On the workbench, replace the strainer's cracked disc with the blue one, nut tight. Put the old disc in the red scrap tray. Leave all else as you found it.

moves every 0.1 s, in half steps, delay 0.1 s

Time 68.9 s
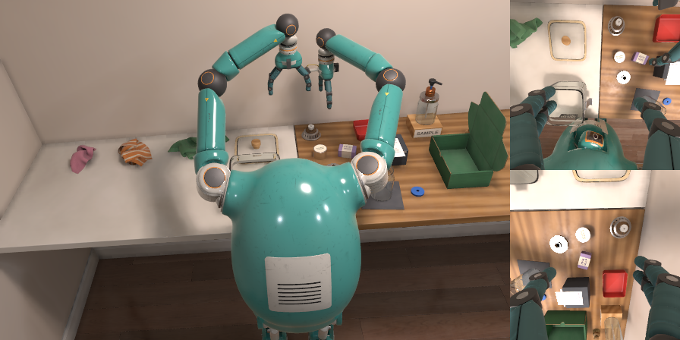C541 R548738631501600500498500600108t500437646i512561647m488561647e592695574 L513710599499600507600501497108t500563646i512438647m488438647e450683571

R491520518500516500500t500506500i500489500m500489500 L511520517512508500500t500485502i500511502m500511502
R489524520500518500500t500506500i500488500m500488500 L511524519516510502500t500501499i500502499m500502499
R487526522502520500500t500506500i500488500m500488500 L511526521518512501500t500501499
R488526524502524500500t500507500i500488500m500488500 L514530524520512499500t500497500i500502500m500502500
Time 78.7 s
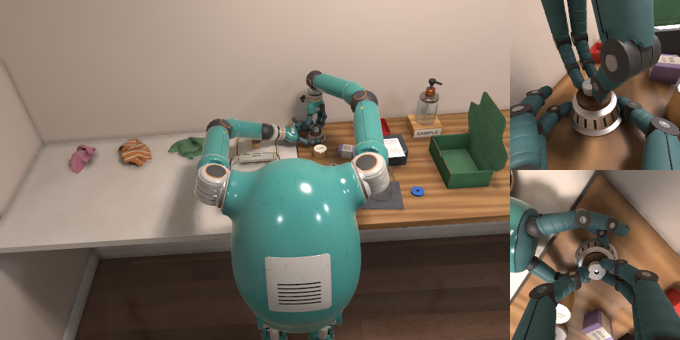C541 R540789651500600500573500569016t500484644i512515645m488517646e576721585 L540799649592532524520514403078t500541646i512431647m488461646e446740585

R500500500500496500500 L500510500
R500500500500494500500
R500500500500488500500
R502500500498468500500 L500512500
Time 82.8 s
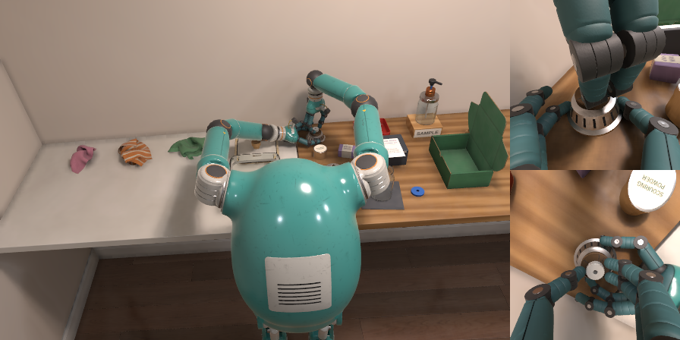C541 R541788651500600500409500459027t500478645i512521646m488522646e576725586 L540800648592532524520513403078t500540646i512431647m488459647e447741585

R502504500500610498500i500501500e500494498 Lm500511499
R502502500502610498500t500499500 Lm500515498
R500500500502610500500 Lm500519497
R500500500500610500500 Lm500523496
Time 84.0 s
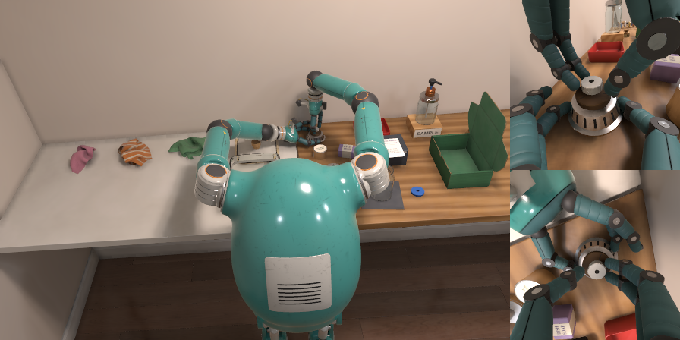C541 R541789650500600500550500586029t500476645i512522646m488522646e576722585 L540800649592532524520513403079t500541646i512431647m488460646e447741585

R498500502502610500500
R500500502502612500500
R500500502500612500500e492492499
R498500502500610500500
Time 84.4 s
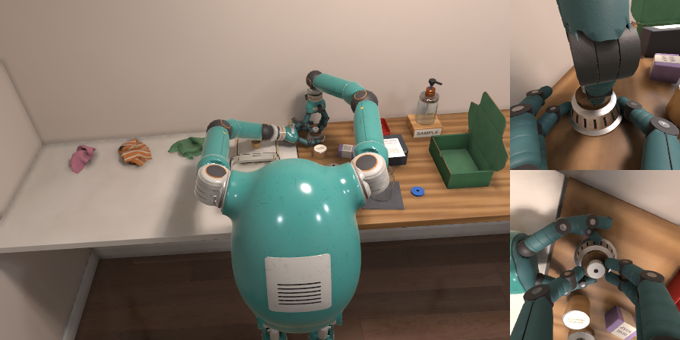C541 R540789650500600500598500520029t500476645i512522646m488522646e575721585 L540800649592532524520513403079t500541646i512431647m488460646e447741585

R501500504502610498500
R502504502502610498500
R500502502502604500500e494488501
R500500502500564500500
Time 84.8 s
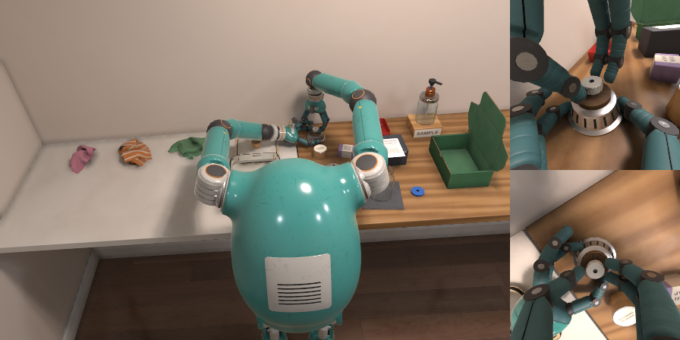C541 R541789651500600501581500442029t500476645i512522646m488522646e574719585 L540800649592532524520514403079t500541646i512431647m488460646e447741585

R500500502500522500500
R500500502500504500500
hold
Rt500503500i500497500m500496500
R498502502500498500500t500504500
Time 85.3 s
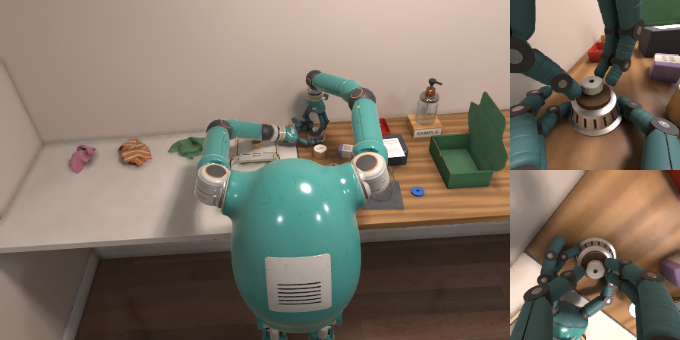C541 R541788651500600500575500434029t500476645i512522646m488522646e573718585 L540800649592532524520514403079t500541646i512431647m488460646e447741585

R499502504500496500500i500496500m500496500
R500502502500494500500t500504500i500496500m500496500
R500502502500488500500t500504500
R500500502500468500500t500501500i500499500m500499500
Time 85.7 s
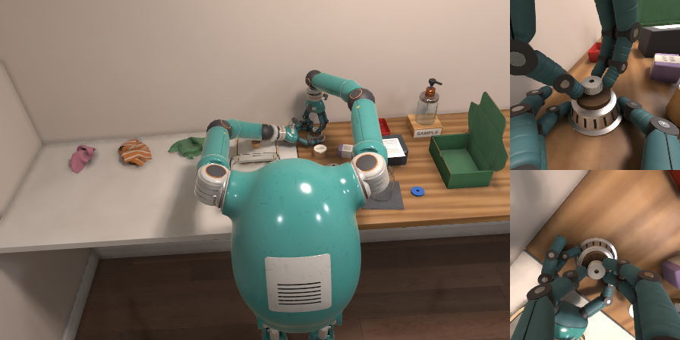C541 R540789651500600500578500437020t500481645i512518646m488518647e573719585 L540800649592532524520514403079t500541646i512431647m488460646e447741585

R500502500498446500500t500507497i500495498m500494498
R500502500498420500500t500513494i500490496m500489496
R500500500498400500500t500515494i500488496m500488496
R500500500498392502500t500515494i500488496m500487495e506502499
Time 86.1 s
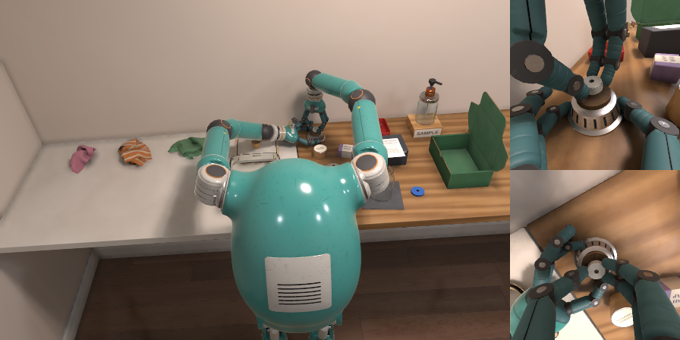C541 R540789651501600500598500481017t500483644i512517646m488516646e574721586 L540800649592532524520513403079t500541646i512431647m488460646e447741585

R500500500498390502500
R500500500500390502500
R500500500500390502500
R502500502498388500500e502504498
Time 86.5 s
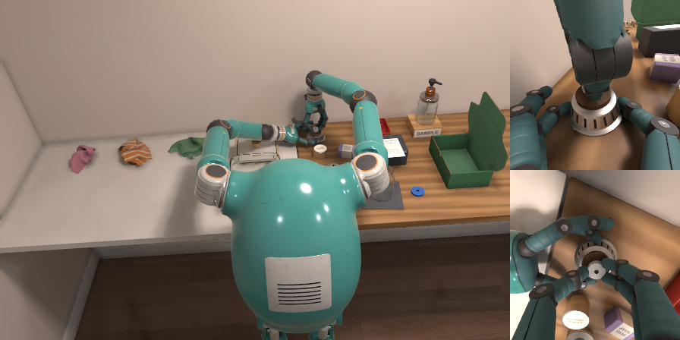C541 R540789651500600501580500559016t500483644i512517646m488516646e576722585 L540800649592532524520514403079t500541646i512431647m488460646e446741585

R502500502498388500500
R500500502498390500500
R500500502498390502500e502502500
R500500502498390502500
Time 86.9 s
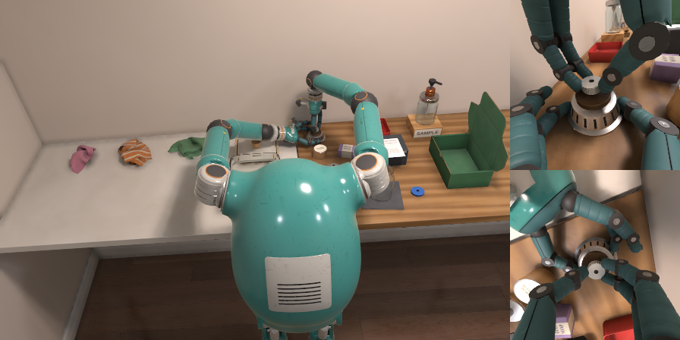C541 R541789651500600500509500600016t500483645i512516646m488516646e576723586 L540800649592532524520514403079t500541646i512431647m488460646e447741585

R500500502500388500500
R500500502500388500500
R500500502498390502500e498502500
R500500502498390500500
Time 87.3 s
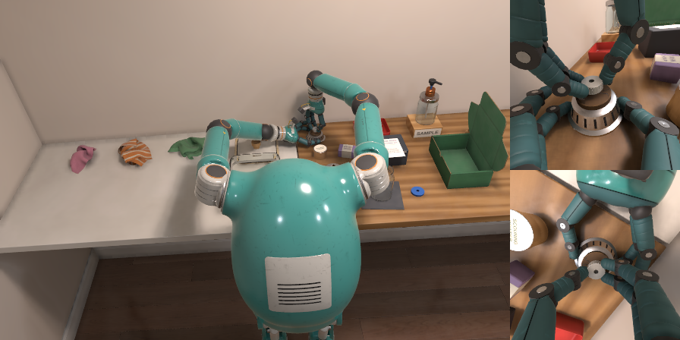C541 R541789651500600500432500573016t500483645i512516646m488516646e577724586 L540800649592532524521514403079t500541646i512431647m488460646e446741585

R500500502498390500500
R500500502498390500500 L502514498
R498500502498388500500e496502499
R498500502498390500500
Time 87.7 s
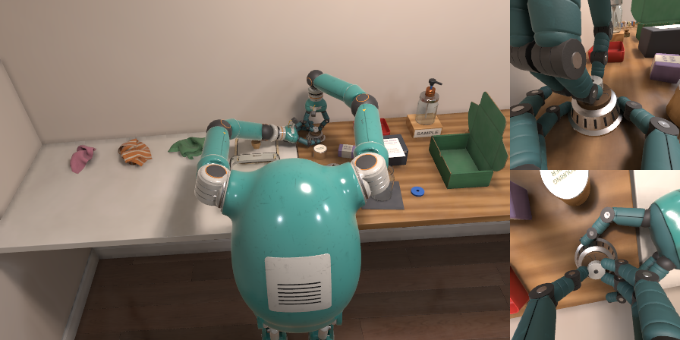C541 R541789651500600500400500499016t500483645i512516646m488516646e576725586 L540800649592532524521514403079t500541646i512431647m488460646e447741585

R498500502498390502500 L502512498m500504501
R498500502498388502500 Lm500506501
R498500502500388500500e498498500 Lm500509501
R498500502500388500500 Lm500514500
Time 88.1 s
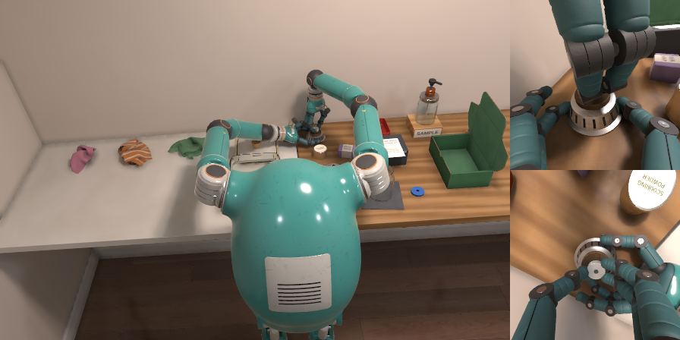C541 R541789651500600500434500425016t500483645i512516646m488515646e575726586 L540800648592532524520513403078t500540646i512431647m488458647e446741585

R498500500498390500500 Lm500518499
R498500500498390500500 Lm500522497
R498500500500396500500m500489496e500498500
R498500500500436502500 L500512500
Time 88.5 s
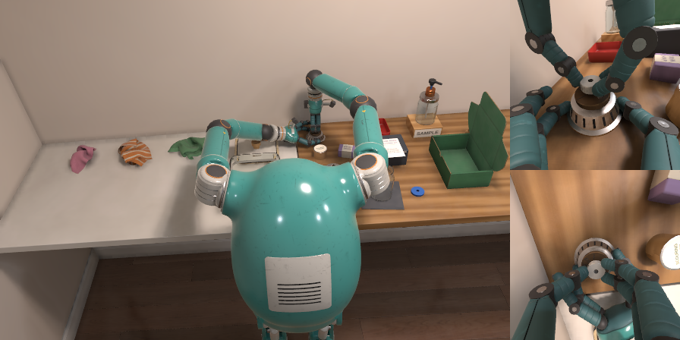C541 R541789651501600500512500401016t500483645i512516646m488515646e575727586 L540800649592532524521513403078t500541646i512431647m488459647e447741585

hold
R500500502500496500500
hold
hold
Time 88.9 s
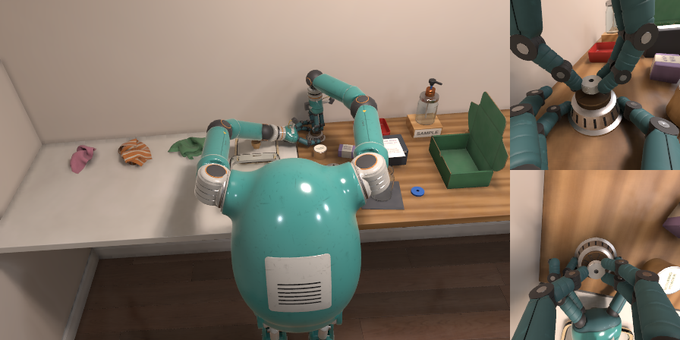C541 R541788651500600500530500405016t500483645i512517646m488516646e575727586 L540800649592532524521513403079t500541646i512431647m488460647e447741585

R500500500500502500500t500511495i500491497m500492497
R500500500500504500500t500504499i500497499m500497499
R500500502498506500500t500499500i500501500m500501500
R500500502498512500500t500498500i500502500m500502500
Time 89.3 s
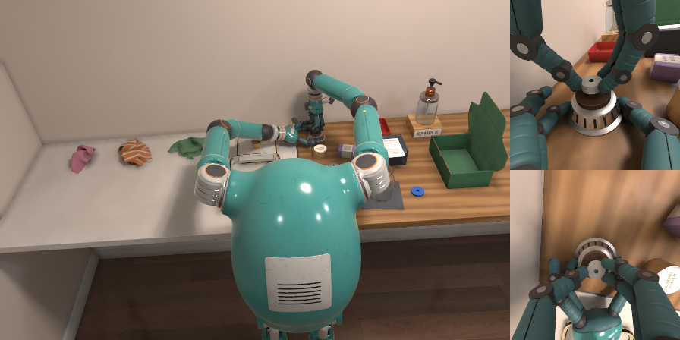C541 R541788651500600500528500404018t500482645i512517646m488516646e575727586 L540800649592532524521513403079t500541646i512431647m488460647e447741585

R500502502500532500500t500497500i500503500m500503500
R500502502502554500500i500503500
R502502502502580500500m500502500
R504500501500600498500e500492500
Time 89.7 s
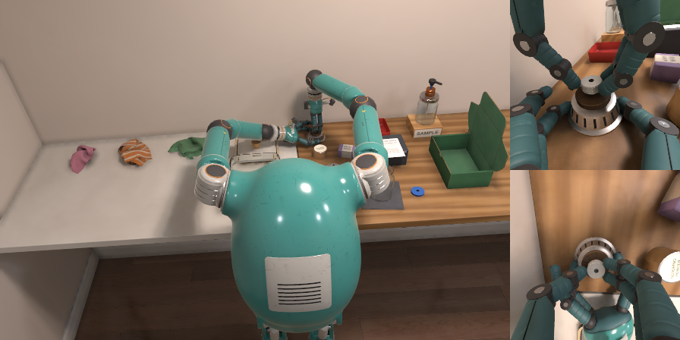C541 R540788651500600500498500400024t500479645i512520646m488519646e575727586 L540800649592532524521514403079t500541646i512431647m488460647e447741585

R504502499500608498500t500499500m500502500
R502500500502610500500t500498500i500501500m500502500
R500500500502610500500
R502502500500612500500e496492501
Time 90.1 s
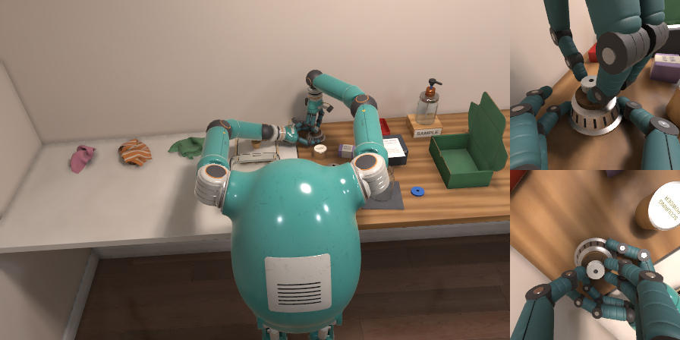C541 R541788651500600500426500433027t500478645i512521646m488521646e576726586 L540800649592532524521514403079t500541646i512431647m488460647e446741585

R502502500500612500500m500501500
R500500502500610500500
R500502500500610500500
R500500500502610498500e502492500
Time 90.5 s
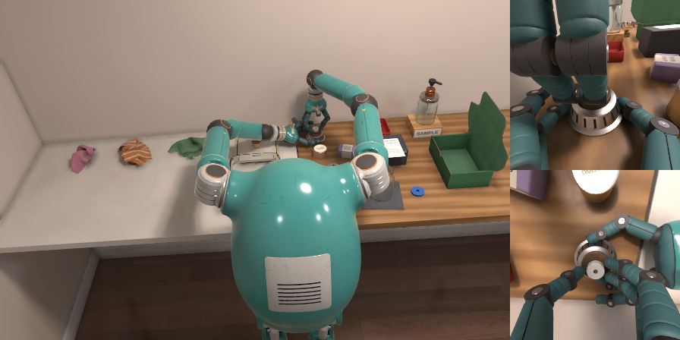C541 R541788651500600500401500512028t500477645i512522646m488522646e576725586 L540800649592532524521514403079t500541646i512431647m488460647e447741585

R500502500502610498500
R500500500500610500500
R500500500500610500500e501492496
R500502500502612500500
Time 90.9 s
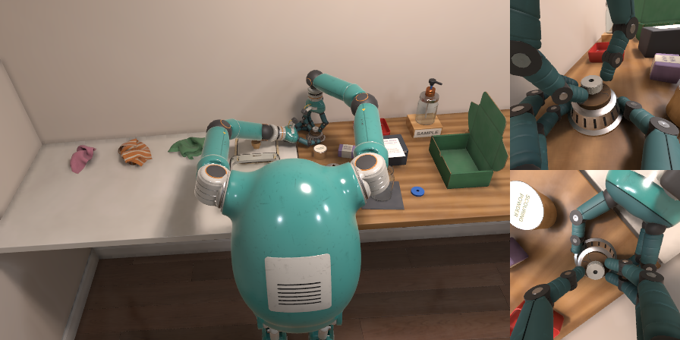C541 R541788651500600500442500581028t500477645i512522646m488522646e576724586 L540800649592532524521514403079t500541646i512431647m488460647e446741585

R498500500502610500500
R500502500500610500500e496494501
R500502502500612500500
R498500502502610498500
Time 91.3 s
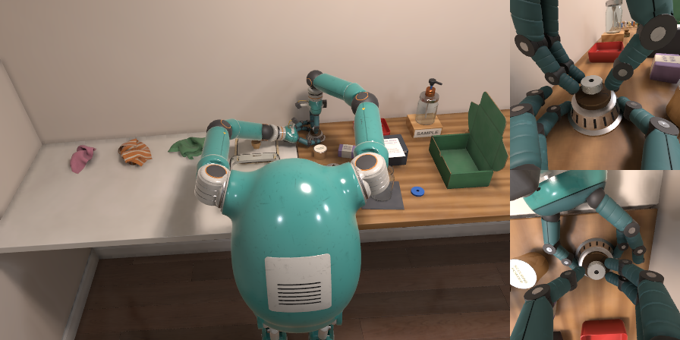C541 R541788651500600500522500598028t500477645i512522646m488522646e576722585 L540800649592532524521514403079t500541646i512431647m488460647e447741585

R498502500500610498500e494492499
R498500502502610500500
R499500504502612500500
R501502504500610500500
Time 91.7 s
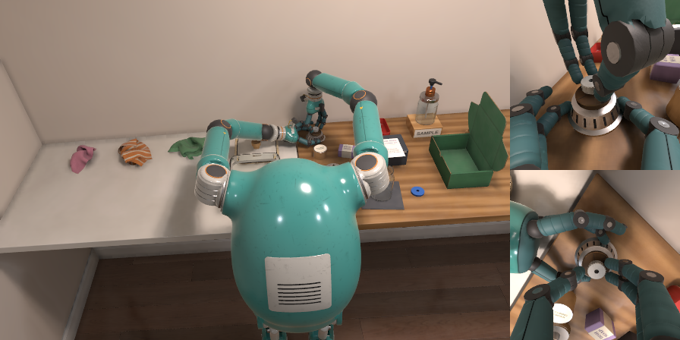C541 R540788651500600501587500549028t500477645i512522646m488522646e575721585 L540800649592532524521513403079t500541646i512431647m488460647e447741585

R500502502500610500500e492492501
R500502502502610498500
R500500502502610498500
R500502502500602500500
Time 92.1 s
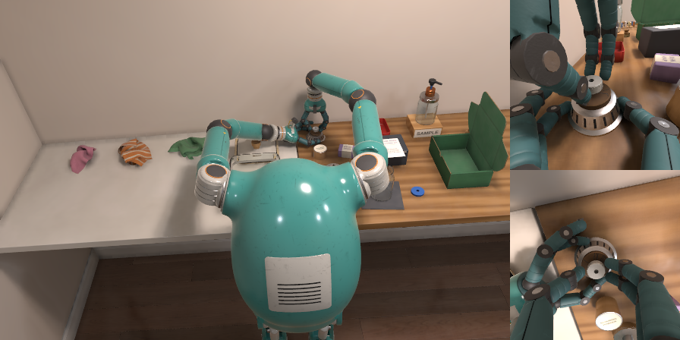C541 R540788651501600500595500468028t500477645i512522646m488522646e573720585 L540800649592532524521514403079t500541646i512431647m488460647e447741585

R503500504500566500500
hold
hold
R500502500
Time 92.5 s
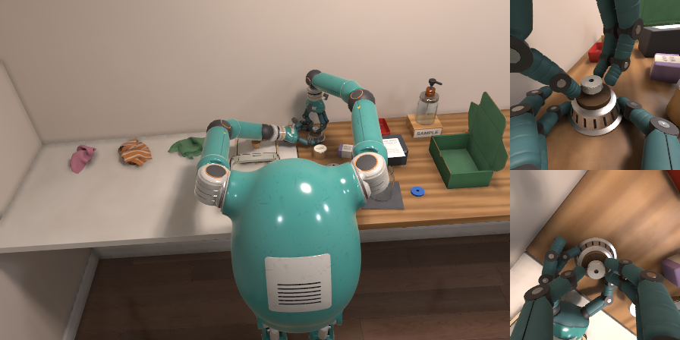C541 R540788651500600500575500434028t500477645i512522646m488522646e573720585 L540800649592532524521514403079t500541646i512431647m488460647e447741585

hold
Rt500503500i500497500m500497500
R500502502t500504500i500496500m500496500
R500502502500498500500m500496500
R500502502500494500500t500504500i500496500m500496500
R500500502500488500500i500498500m500498500
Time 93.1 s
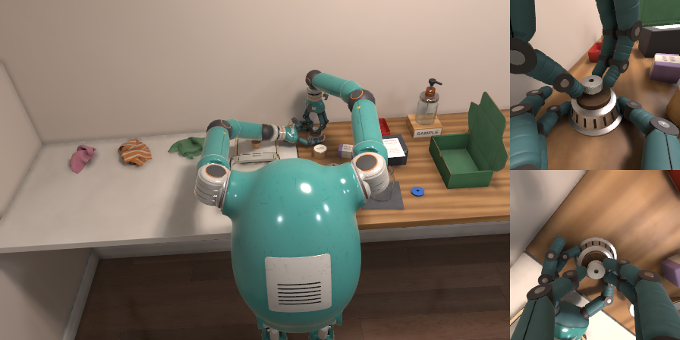C541 R540788651500600500576500435021t500481645i512519646m488519646e573720586 L540800649592532524521514403079t500541646i512431647m488460647e447741585

R500500502500468500500t500508497i500494498m500494498e498496500
R500502500500446500500t500511496i500491497m500492497
R498502500498420500500
R500500500498400502500t500511496i500490497m500491497
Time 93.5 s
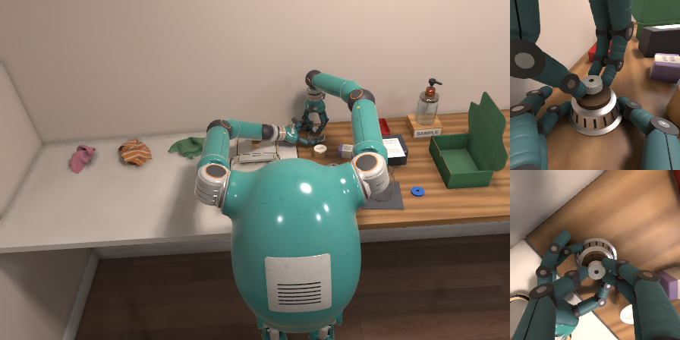C541 R540789651501600501592500462017t500483645i512517646m488517646e573720586 L540800649592532524521513403079t500541646i512431647m488460647e447741585

R500500500498392502500t500512496e506502499
R500500500498388500500
R500500500498388500500t500512495m500491497
R502500500498390502500i500490497m500490497
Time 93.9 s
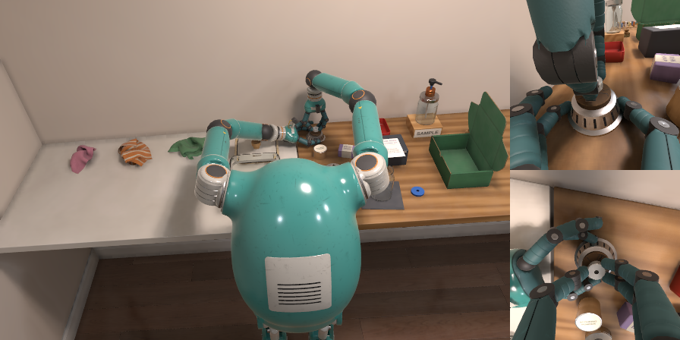C541 R540788651500600500591500541017t500483645i512517646m488517646e574722586 L540800649592532524521514403079t500541646i512431647m488460647e447741585

R502500500500390502500t500513495e508500501
R502500502500390500500
R500500502498390500500t500514494i500490496
R500502502498390502500e500504502
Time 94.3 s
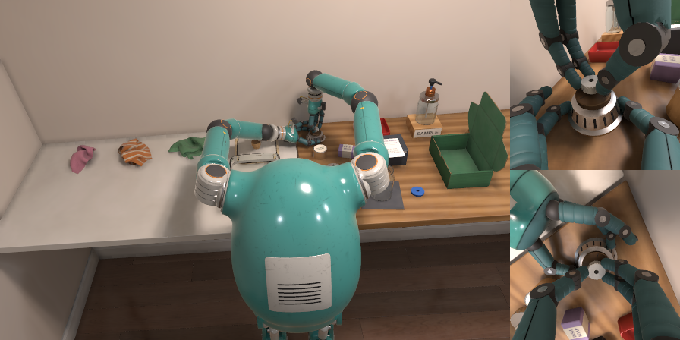C541 R541788651500600500530500595016t500483645i512516646m488516646e576723586 L540800649592532524521514403079t500541646i512431647m488460647e447741585

R502500502498390502500i500489496m500489496
R502500502498388500500i500490497
R501500504498390500500
R501500504500390502500e498500502
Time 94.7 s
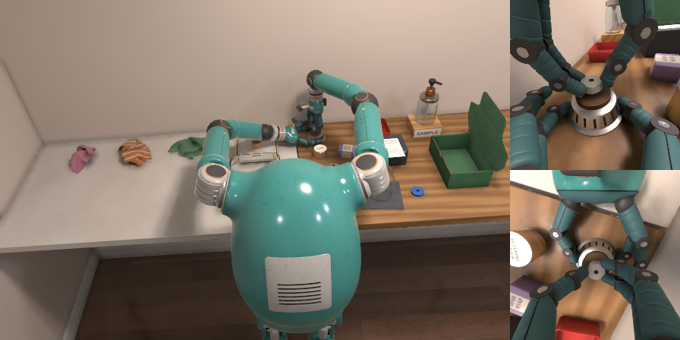C541 R541788651500600500449500586016t500483645i512516646m488516646e576724586 L540800649592532524521514403079t500541646i512431647m488460647e447741585

R500500502500390502500
R501500504498390500500m500491497
R499502504498388500500
R499500504500390500500
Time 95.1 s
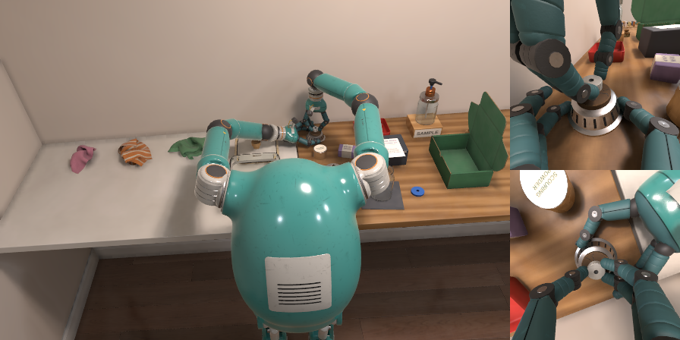C541 R541788651500600499402500520016t500483645i512516646m488516646e576725586 L540800649592532524521514403079t500541646i512431647m488460647e447741585

R498500502500390500500e498500500
R498502502498388500500
R497500505498388500500
R496500503498390502500e496502501
